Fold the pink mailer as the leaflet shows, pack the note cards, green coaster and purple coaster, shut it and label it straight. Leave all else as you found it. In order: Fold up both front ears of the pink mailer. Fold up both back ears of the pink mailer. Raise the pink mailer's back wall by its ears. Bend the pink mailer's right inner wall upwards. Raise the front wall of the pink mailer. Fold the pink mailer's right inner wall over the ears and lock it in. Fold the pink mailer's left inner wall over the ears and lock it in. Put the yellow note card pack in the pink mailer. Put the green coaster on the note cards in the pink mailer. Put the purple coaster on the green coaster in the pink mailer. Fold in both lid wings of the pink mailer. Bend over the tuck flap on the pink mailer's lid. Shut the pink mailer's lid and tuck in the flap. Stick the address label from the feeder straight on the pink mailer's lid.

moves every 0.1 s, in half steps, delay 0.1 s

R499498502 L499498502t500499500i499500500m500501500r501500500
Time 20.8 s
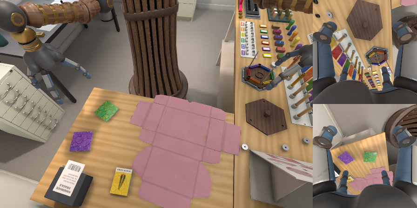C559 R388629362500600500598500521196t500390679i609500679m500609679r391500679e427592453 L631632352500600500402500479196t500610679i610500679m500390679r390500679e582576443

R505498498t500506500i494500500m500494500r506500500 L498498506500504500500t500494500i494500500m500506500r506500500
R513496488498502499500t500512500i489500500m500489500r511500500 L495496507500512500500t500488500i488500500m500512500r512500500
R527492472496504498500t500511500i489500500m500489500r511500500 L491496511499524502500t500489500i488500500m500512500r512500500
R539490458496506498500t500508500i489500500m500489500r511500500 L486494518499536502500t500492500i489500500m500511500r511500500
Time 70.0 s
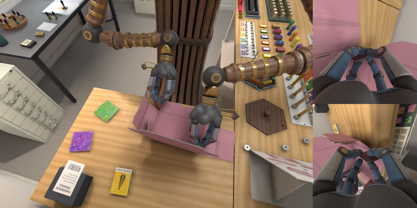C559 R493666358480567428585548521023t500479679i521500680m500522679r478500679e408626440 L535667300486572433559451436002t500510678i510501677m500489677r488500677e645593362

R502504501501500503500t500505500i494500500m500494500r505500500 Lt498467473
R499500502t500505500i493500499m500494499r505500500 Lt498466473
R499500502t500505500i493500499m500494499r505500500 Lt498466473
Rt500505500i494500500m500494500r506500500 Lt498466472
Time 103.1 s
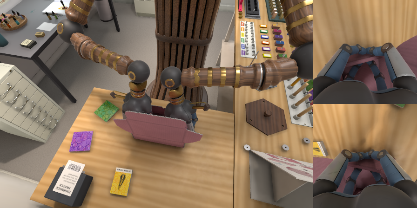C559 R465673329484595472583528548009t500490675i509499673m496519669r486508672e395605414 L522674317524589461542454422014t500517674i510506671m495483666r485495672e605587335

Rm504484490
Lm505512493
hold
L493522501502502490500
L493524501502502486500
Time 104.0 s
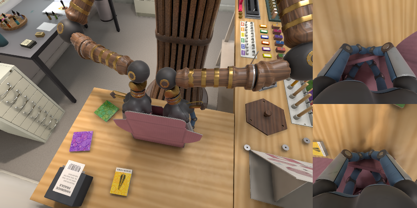C559 R465673329484595472583528548009t500490675i509499673m496519669r486508672e395605414 L522674317529587460540451423015t500518674i510506671m494484666r484495671e601587335

R502504501t500518487i475503482m503489493r525490481 L495522502504502495500t500484491i481496486m504509496r522504487
R503502503503500497500t500506497i492501495m501497498r507496496 L497518503507502503500t500495498i494499497m501503499r507501497
R503498503505498493500t500499500i501500500m500501500r499500500 L498510504512500513500t500501500i501500500m500499500r499500500
R502492505506498491500t500499500i501500500m500501500r499500500 L500500506517500522500t500502500
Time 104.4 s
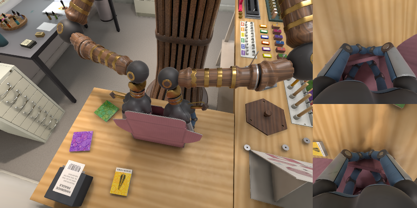C559 R465673329486595473583526549012t500488676i511499674m496520669r485508673e394605415 L522675317523590464544457421017t500519675i511507672m495483667r485496671e606588336

R501486507508496490500t500499499i501500500m500502500r498500500 L501484507520498530500t500501499i502499500m499498500r497499500
R501476509511496489500t500499499i501501500m500502500r498500500 L503466510521496534500t500501499m499497500r497499500
R502464512510498491500t500492500i510501501m501509503r492498502 L504454510518496531500t500509501i511497502m501490504r491500502
R501454513510498491500t500479501i522502503m502520507r483495504 L504446510517496522500t500520503i527495505m503477509r482503505
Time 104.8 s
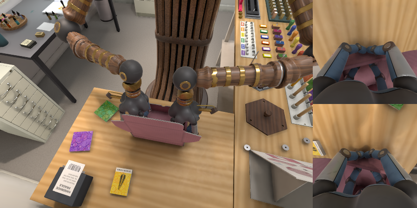C559 R465669331494598480583516553021t500483676i515499675m496524670r481508673e392604415 L521669319502597478553480417025t500524674i516507672m495479667r480495672e623588342

R497444518511498494500t500473501i529502503m503527507r477494504 L512440513515498510500t500525504i535494505m504471510r476504506
R490438524512500496500t500477502i525501503m503528506r475495504 L520438519512500503500t500516503i523496504m503477507r480503505
R492444531512500496500m502519503 L530442523511500500500i510498502
R492456536514500497500i507500501r492498501 L540452523510498502500m501496501r494501501
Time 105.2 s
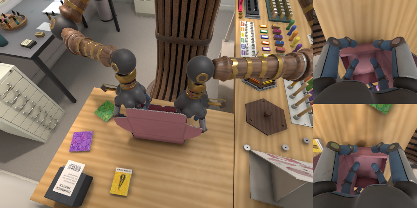C559 R464656336498599488583509554081t500455679i544500678m499555678r454501678e389600414 L525656323497599487554491417077t500547679i546501678m499450678r456499678e631584344

R488472530516502498500m501502500r499499500 L544466518509498504500m501500501
R479486520516504498500m500499500e484478491 L544480509506496507500m501502501
R460496508512508496500m500497500r501500500e469464496 L534488501504496510500m501503501
R437500496507510499500i501500500m500496500e467468512 L524494495504496512500
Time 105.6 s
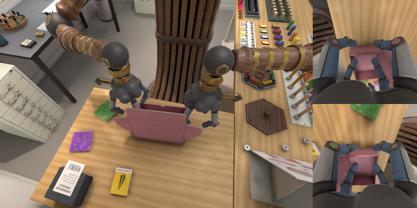C559 R459652341499600498585502552083t500453679i546500679m500556678r452500679e385595414 L534651326492599492557498418077t500547679i547501678m500451679r453499678e642582351

R414502493504512500500m500495500e467480532 L520496493502494512500
R400500496503514499500m500495500 L519496495502494512500
R395498492500514500500m500495500 L519494497503496514500
R399498483500514500500m500496500 L521494496503496514500i501499500
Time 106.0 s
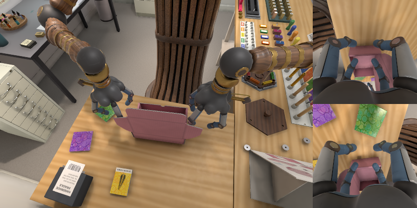C559 R438653339500600500590500544078t500453679i547500679m500550678r453500679e377592423 L538650324482598493560505420075t500547679i547501678m500452679r453500678e650584359

R414500467500514500500 L523496492501494513500
R430500448499514502500 L521496491501494513500
R444500425499516502500 L523496492504494512500
R456500411499516502500 L523496492504494512500
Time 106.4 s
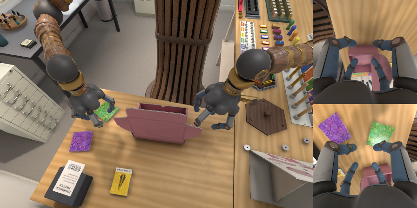C559 R422653327501600501594499533075t500453679i547500679m500548678r453500679e376588421 L542649322473596494562513423075t500547679i548500678m500452679r453500678e657585368

R468498405499516502500 L522496494503496514500
R479498403497518501500e528474421 L521496496503496514500
R500498405497520501500 L521494496503496514500
R517498410497520503500 L521494496503494514500
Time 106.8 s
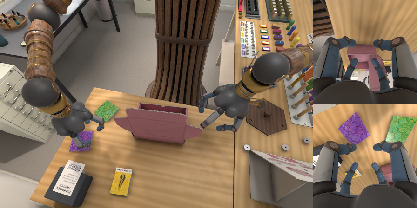C559 R417653306501600501598499520075t500453679i547500679m500548678r453500679e382583404 L546648320463593495563521425075t500547679i548500678m500452679r453500678e662587377

R544498414497520503500 L520496493503494514500
R562498417497522501500 L520496493503496514500
R574500420497522501500 L522496494504496512500
R577500423497522501500e574480418 L521494496504496512500
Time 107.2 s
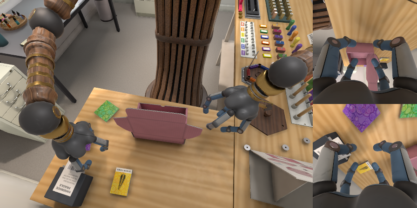C559 R428653288501600501600499504075t500453679i547500679m500548678r453500679e395580387 L550647318454589496563529428075t500547679i548500678m500452679r453500678e665588385

R580498427497520501500e584486422 L519494495503496514500
R581498429497518501500 L519496495503494514500
R576500440497516501500 L517496496504496512500
R563498450497514501500 L514494497503498510500
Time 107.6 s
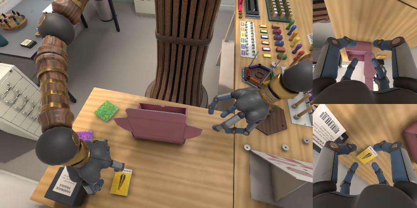C559 R445653272500600501599500490075t500453679i547500679m500548678r453500679e413577371 L554646317446584497562538431075t500547679i548500678m500452679r453500678e667591392

R545498464497510501500 L510496497502498505500
R528500479497506501500 L504498500501498503500
R512500492
R502498501
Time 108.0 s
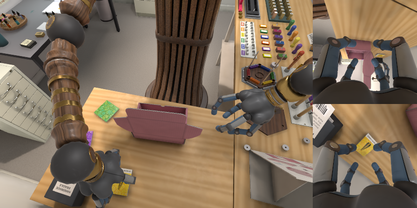C559 R452653266500600501599500484075t500453679i547500679m500548678r453500679e421575366 L556646316443582497562540432075t500547679i548500678m500452679r453500678e668591394

hold
hold
R501508503t500496500i503500500m500502500r497500500
R501518503t500491500i509500500m500508500r491500500
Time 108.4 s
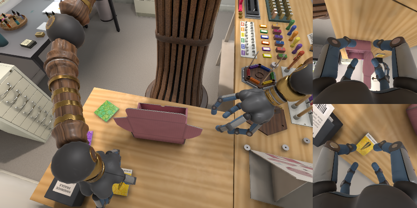C559 R452654266500600500599500485076t500452679i548500679m500548678r452500679e421575366 L556646316443582497562540432075t500547679i548500678m500452679r453500678e668591394

R500534504t500486500i514500500m500513500r486500500
R502546505498500499500t500484500i517500500m500517500r483500500
R503554503t500488500
R503556503498498499500
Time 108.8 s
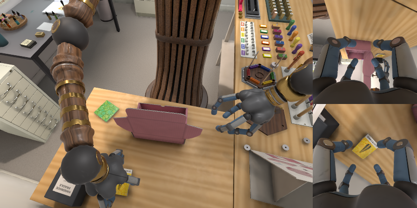C559 R452663266500600500599500485111t500434679i565500679m500565678r435500679e424579366 L556646316443582497562540432075t500547679i548500678m500452679r453500678e668591394

R502556505i503500500
R501548503
R499538502
R498528504
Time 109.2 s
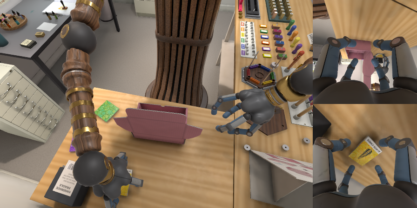C559 R453674266500600500599500486115t500432679i567500679m500567678r433500679e429582366 L556646316443582497562540432075t500547679i548500678m500452679r453500678e668591394

R498516504
R498506504
hold
hold
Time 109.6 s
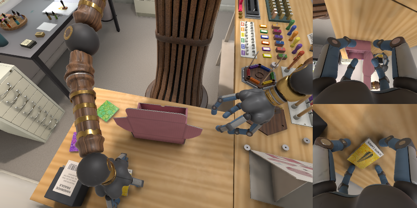C559 R453677266500600500599500486115t500432679i567500679m500567678r433500679e430583366 L556646316443582497562540432075t500547679i548500678m500452679r453500678e668591394

R498498504
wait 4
R500496504
hold
hold
hold
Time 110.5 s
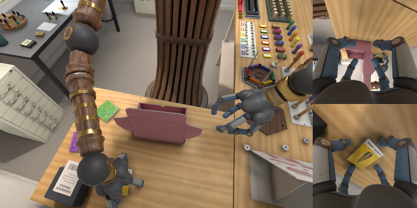C559 R453677266500600500599500486115t500432679i567500679m500567678r433500679e430583367 L556646316443582497562540432075t500547679i548500678m500452679r453500678e668591394

Rt500506500i494500500m500495500r505500500
Rt500511500i489500500m500489500r511500500
Rt500512500i488500500m500488500r512500500
Rt500512500i488500500m500488500r512500500
Rt500512500i488500500m500489500r512500500
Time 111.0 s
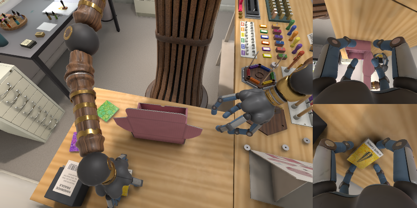C559 R453677266500600500599500486090t500446679i557500679m500555678r443500679e430583367 L556646316443582497562540432075t500547679i548500678m500452679r453500678e668591394

Rt500512500i501500500m500489501r499500500
Rt500507500m500489500
Rt500506500m500495500
Rt500500499m500495500
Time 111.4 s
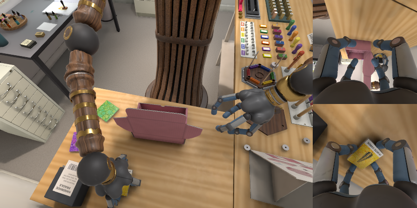C559 R453677266500600500599500486067t500457679i558500679m500544679r442500679e430583367 L556646316443582497562540432075t500547679i548500678m500452679r453500678e668591394

Rt500504499i493500499m500496499r506500499
Rt500507498i489500498m500491497r511500498
Rt500510497i486500497m500489496r514500497
Rm500489496
Rt500508497r513499497
Ri487499497m500489496
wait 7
R498494504e506490491
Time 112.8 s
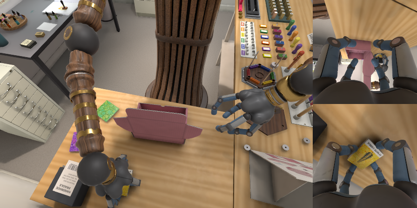C559 R453677266500600500599500486065t500458679i556500679m500542679r444500679e430583367 L556646316443582497562540432075t500547679i548500678m500452679r453500678e668591394

R498490504
R499482502
R498474504
R498458504
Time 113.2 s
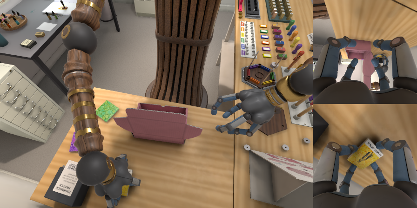C559 R453674266500600500599500486065t500458679i556500679m500542679r444500679e428581367 L556646316443582497562540432075t500547679i548500678m500452679r453500678e668591394

R498442504
R496430505
R495426507
R482434517500496500500e466478504
